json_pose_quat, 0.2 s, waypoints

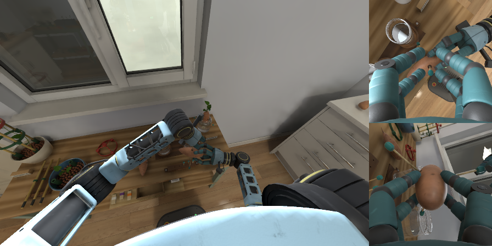R 372 -152 180, 44 90 0, 24 -12 96, 25, tips 19 -20 131, 19 21 130, -19 22 130, -19 -20 130. L 391 -145 281, 19 -36 -91, -85 -53 3, 14, tips 18 15 131, 19 -15 131, -19 -16 131, -19 15 131. Base. Camera 126 -22 767, 60 -17 -78, -27 -96 0
{"right": {"position": [0.372, -0.152, 0.180], "rotation": [0.065, 0.253, 0.660, 0.704], "gripper": 0.025, "thumb": [0.019, -0.020, 0.131], "index": [0.019, 0.021, 0.130], "middle": [-0.019, 0.022, 0.130], "ring": [-0.019, -0.020, 0.130]}, "left": {"position": [0.391, -0.145, 0.281], "rotation": [0.114, 0.858, -0.470, 0.175], "gripper": 0.014, "thumb": [0.018, 0.015, 0.131], "index": [0.019, -0.015, 0.131], "middle": [-0.019, -0.016, 0.131], "ring": [-0.019, 0.015, 0.131]}, "base": [0.000, 0.000, 0.000]}

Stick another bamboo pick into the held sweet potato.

{"right": {"position": [0.372, -0.152, 0.181], "gripper": 0.010, "thumb": [0.017, -0.004, 0.125], "index": [0.022, -0.007, 0.117], "middle": [-0.016, -0.007, 0.117], "ring": [-0.016, 0.007, 0.118]}, "left": {"position": [0.390, -0.145, 0.289], "rotation": [0.106, 0.857, -0.471, 0.180], "ring": [-0.019, 0.016, 0.131]}}
